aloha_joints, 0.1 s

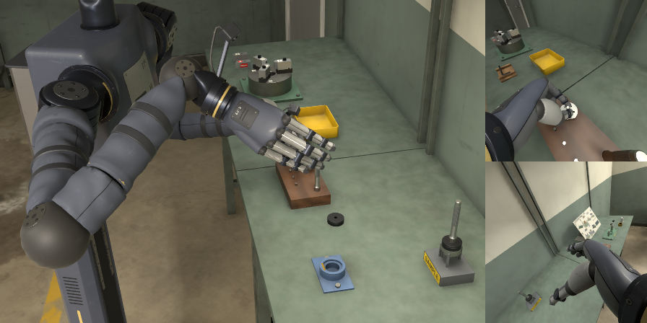R joints 73 70 -45 138 -130 87 -54, 510 -250 506, 63 50 -60, 64 -76 3, 96, tips 15 -12 123, 21 106 124, 4 106 125, -13 107 122, -28 104 102. L joints -17 15 1 119 -26 -78 107, 420 382 78, 53 -1 -85, -2 -100 0, 0, tips 14 -37 124, 16 -54 126, 7 -44 64, -10 -41 57, -21 -41 52. Torso joints 862. Base. Camera 634 -1154 1023, -21 82 -53, 97 22 -5
[-0.297, 0.259, 0.017, 2.085, -0.455, -1.353, 1.864, 0.00, 0.014, -0.037, 0.124, 0.016, -0.054, 0.126, 0.007, -0.044, 0.064, -0.010, -0.041, 0.057, -0.021, -0.041, 0.052, 1.272, 1.224, -0.789, 2.401, -2.274, 1.511, -0.947, 1.00, 0.015, -0.012, 0.123, 0.021, 0.106, 0.124, 0.004, 0.106, 0.125, -0.013, 0.107, 0.122, -0.028, 0.104, 0.102, 0.862, 0.000, 0.000, 0.000]

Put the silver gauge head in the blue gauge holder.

[-0.353, 0.262, -0.012, 2.168, -0.451, -1.345, 1.827, 0.00, 0.017, -0.049, 0.120, 0.018, -0.043, 0.122, 0.007, -0.044, 0.063, -0.010, -0.041, 0.056, -0.021, -0.041, 0.051, 1.272, 1.227, -0.787, 2.403, -2.272, 1.510, -0.946, 1.00, 0.015, -0.012, 0.123, 0.021, 0.106, 0.124, 0.004, 0.106, 0.125, -0.013, 0.107, 0.122, -0.028, 0.104, 0.102, 0.862, 0.000, 0.000, 0.000]
